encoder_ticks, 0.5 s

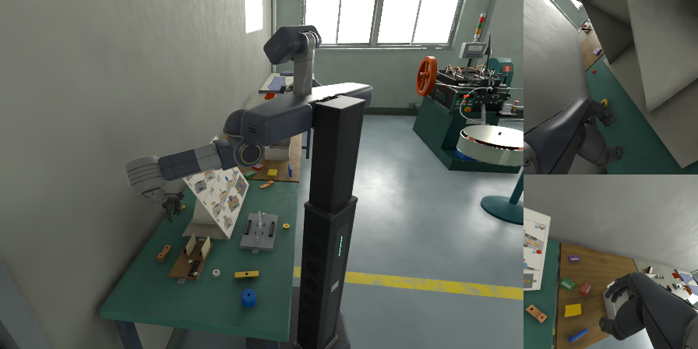R joints 76 76 -52 117 72 -99 29, 419 -319 342, 0 0 -100, 100 0 0, 34, tips 15 22 124, 23 72 126, 6 72 125, -10 40 66, -21 39 60. L joints 70 84 -125 83 129 -29 -70, 461 319 40, 4 4 -100, -61 79 1, 41, tips 15 -18 124, 24 -74 125, 6 -74 125, -10 -41 66, -21 -39 60. Torso joints 622. Base. Camera -577 754 805, 64 -60 -47, -69 -72 -2
2909,2912,1460,3383,2870,922,2375,34,15,22,124,23,72,126,6,72,125,-10,40,66,-21,39,60,2848,3004,623,2998,3518,1720,1247,41,15,-18,124,24,-74,125,6,-74,125,-10,-41,66,-21,-39,60,622,0,0,2048

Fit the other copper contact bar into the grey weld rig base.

2909,2912,1462,3383,2872,921,2376,35,15,22,125,23,72,126,6,72,125,-10,40,66,-21,39,60,2658,3017,632,2918,3543,1740,1382,41,15,-19,124,24,-75,125,6,-75,125,-10,-40,66,-21,-39,60,622,0,0,2048
